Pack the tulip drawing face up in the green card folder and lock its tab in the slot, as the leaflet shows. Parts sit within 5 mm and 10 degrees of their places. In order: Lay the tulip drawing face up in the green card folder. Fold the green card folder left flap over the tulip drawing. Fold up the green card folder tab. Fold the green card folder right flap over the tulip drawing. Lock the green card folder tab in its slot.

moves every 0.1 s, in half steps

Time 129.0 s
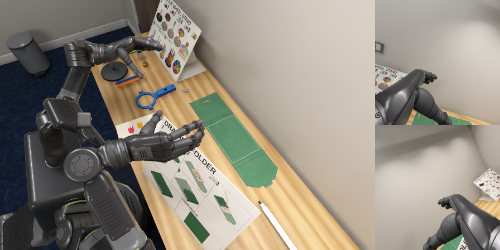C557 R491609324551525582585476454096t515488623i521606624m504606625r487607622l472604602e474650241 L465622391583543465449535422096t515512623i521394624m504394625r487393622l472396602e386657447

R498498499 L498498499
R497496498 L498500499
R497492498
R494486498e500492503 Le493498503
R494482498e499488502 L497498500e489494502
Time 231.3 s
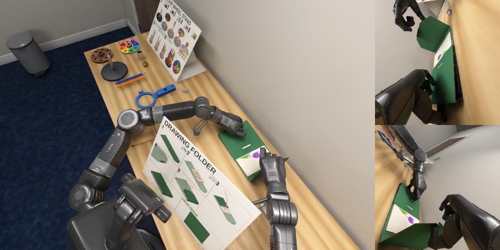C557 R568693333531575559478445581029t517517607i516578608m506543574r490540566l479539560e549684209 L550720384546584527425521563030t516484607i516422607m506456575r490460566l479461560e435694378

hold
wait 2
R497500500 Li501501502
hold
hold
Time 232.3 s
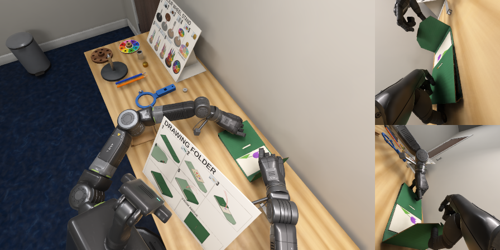C557 R567694333529576558477446581028t516516607i517575608m506543574r490540566l479539560e549684210 L550720383546584527425521563030t516484607i516422607m506456575r490460566l479461560e435694378

R496504495497494503500i500495500
R496504495497494503500i501495500
R496504495495494504500i501495500
R498506494495494504500i501495500 Li501502502
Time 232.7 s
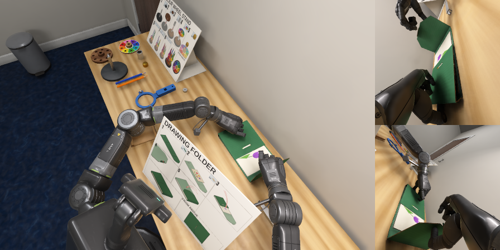C557 R567695332524578557474448582024t516516607i517568608m506543574r490540566l479539560e550687210 L550720383546584527425521563030t516484607i516422607m506456575r490460566l479461560e435694378

R496504495495494504500i501495500
R498504494495496504500i500495500 Lt499501500
R496506495495496504500i500495500
R496504495497494503500i500495500
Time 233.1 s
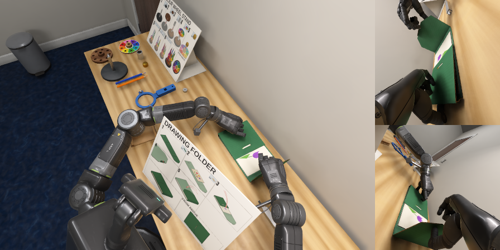C557 R566696331520581555473450582021t516516607i518562608m506543574r490540566l479539560e550688211 L550720383546584527425521563031t516485607i516422608m506456575r490460566l479461560e435694378

R496504495497494503500i501495500
R496504495495494504500i501495500 Lt500499499
R496504495495494504500i501495500 Li501500501
R496504495495494504500i501495500e500500503
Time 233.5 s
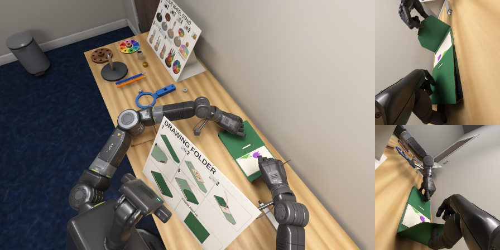C557 R566697330516583554470452582018t516516607i519556608m506543574r490540566l479539560e551689211 L550720383546584527425521563030t516485607i516423607m506456575r490460566l479461560e435693378

R496506495495496504500t500501500i500499499 Lt500499499
R496504495497496503500t500503500i500498498m500500499r500500499l500500499
Rt500507499i500496497m500500497r500500497l500500497 Li501501502
R499500498498498501500t501510498i501493496l501500497
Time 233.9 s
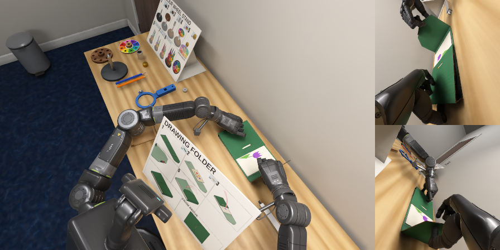C557 R565699329513584553469453583014t516519607i519552607m506543573r490540565l479539559e551689211 L550720384546585527425520563030t516484607i516422607m506456575r490460566l479461560e435694378

Rm500500497r500500497
Rt501508497i501493497m500500497r500500497l501501498
Rt501508497i501494498m500500497r500500497l500500498
Rm500500497r500500497l500500498
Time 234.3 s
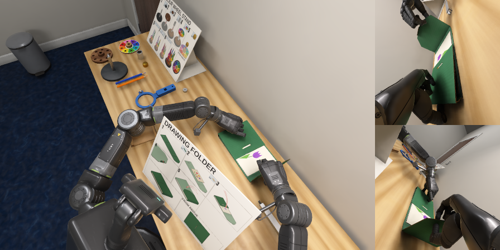C557 R565699328512585552468454583004t516526607i521544603m506545572r490540561l479540556e551689212 L550720383546585527425520563030t516484607i516422607m506456575r490460566l479461560e435694378

Ri500498500m500500497r500500497l500500498
Rt501506496m500500497l500501498 Li501501503
Rm500500497r500501497l500501498
Rm500500497l500501498
